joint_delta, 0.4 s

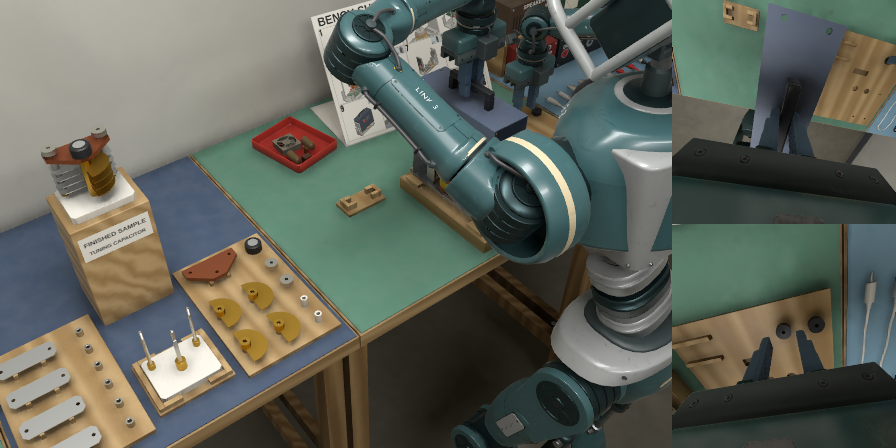R joints 80 51 -91 85 -95 81 -146, 512 -309 46, 0 0 -100, 0 -100 0, 34. L joints 119 16 -96 98 118 -88 81, 383 1 276, 0 0 -100, 0 -100 0, 14. Torso joints 438. Base. Camera -459 839 1001, 63 -40 -67, -57 -82 -4

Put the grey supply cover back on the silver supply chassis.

R500500500501500500500500 L491499494509489509507487
